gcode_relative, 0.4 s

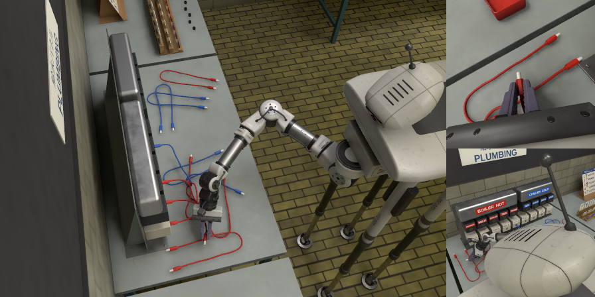R 791 35 60, 23 60 -77, 94 -33 2, 12. Base. Camera 938 706 1640, -17 -55 -82, -97 25 3

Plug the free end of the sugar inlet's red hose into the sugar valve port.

G91 G1 X-70.3 Y-22.4 Z57.7 A0.6 B-0.3 C-11.3 S0.3
